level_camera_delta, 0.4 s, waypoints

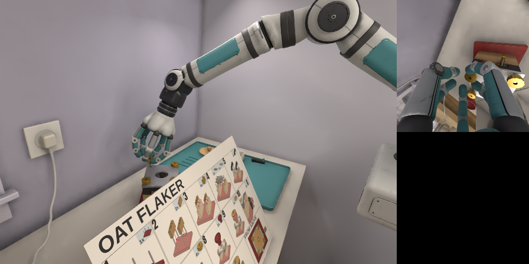R -154 328 628, -40 90 -19, 63 11 -77, 32, tips 0 -23 145, 24 -11 145, 14 24 146, -12 17 144, -21 -7 144. Base. Camera 1259, 1 36 93, 100 -4 0

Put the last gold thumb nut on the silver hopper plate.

R501501501500500500497t500500500i497504499m500495499r499501501l500500500 B500500500
